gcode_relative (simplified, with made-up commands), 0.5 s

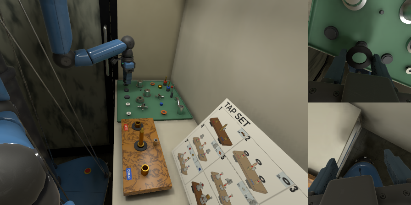R 344 -463 132, 18 -17 -97, -68 -73 0, 94. L 333 365 81, 0 1 -100, 44 -90 -1, 51. Base. Camera 433 -507 511, 8 83 -56, 99 -2 11

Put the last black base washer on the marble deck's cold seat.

T2 G91 G1 X24.5 Y-111.9 Z19.2 A0.2 B-0.1 C-12.5 S40.8
